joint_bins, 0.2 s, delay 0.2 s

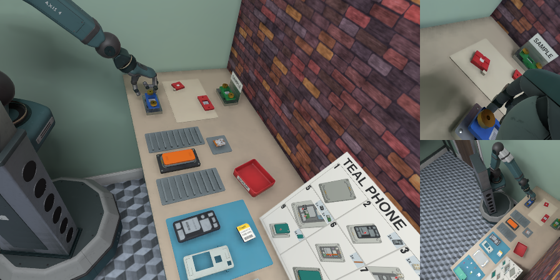R joints 63 4 133 6 0, 278 -392 45, 0 -1 -100, 46 -89 1, 29, tips 15 18 124, 16 81 126, 6 43 74. Torso joints 470. Base. Camera -522 -572 665, 68 -9 -72, 3 -99 15

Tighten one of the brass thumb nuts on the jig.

128 128 127 128 128 65 128 128 128 128 129 129 128 128 128 128 128 128 128
